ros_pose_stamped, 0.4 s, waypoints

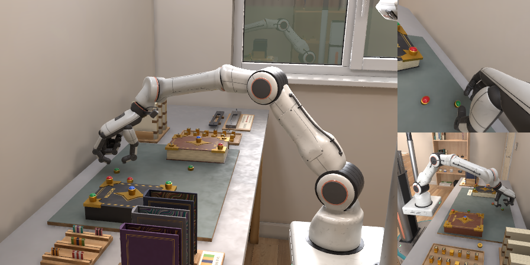R 786 -172 843, 4 1 -100, 94 34 4, 19, tips 24 38 155, 24 95 157, 9 62 105, -14 58 93, -31 56 84. Base. Camera 297 1259 1423, 13 -95 -30, -99 -14 1
pose: {position: {x: 0.7860, y: -0.1720, z: 0.8434}, orientation: {x: 0.574, y: 0.819, z: 0.015, w: 0.011}}
gripper: {position: 0.0186}
thumb: {thumb_x: 0.0237, thumb_y: 0.0384, thumb_z: 0.1549}
index: {index_x: 0.0240, index_y: 0.0946, index_z: 0.1568}
middle: {middle_x: 0.0093, middle_y: 0.0621, middle_z: 0.1053}
ring: {ring_x: -0.0140, ring_y: 0.0576, ring_z: 0.0933}
little: {little_x: -0.0305, little_y: 0.0558, little_z: 0.0845}
base: {forward: 0.0000, left: 0.0000, turn_left: 0.000}

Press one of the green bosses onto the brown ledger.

pose: {position: {x: 0.7872, y: -0.1711, z: 0.8342}, orientation: {x: 0.571, y: 0.820, z: 0.023, w: 0.015}}
thumb: {thumb_x: 0.0235, thumb_y: 0.0391, thumb_z: 0.1548}
index: {index_x: 0.0237, index_y: 0.0946, index_z: 0.1567}
middle: {middle_x: 0.0092, middle_y: 0.0622, middle_z: 0.1048}
ring: {ring_x: -0.0140, ring_y: 0.0576, ring_z: 0.0929}
little: {little_x: -0.0297, little_y: 0.0559, little_z: 0.0840}
base: {forward: 0.0000, left: 0.0001, turn_left: 0.000}
